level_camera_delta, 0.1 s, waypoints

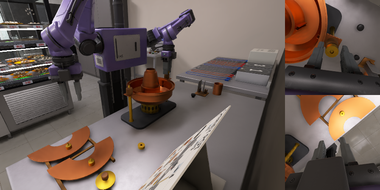R -266 231 498, 0 100 0, -97 0 -25, 36. L 145 240 870, 0 100 0, 51 0 86, 40. Base. Camera 455, -1 41 91, 100 2 0

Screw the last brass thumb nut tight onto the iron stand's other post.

R503502500500500500514 L503494500500499500500
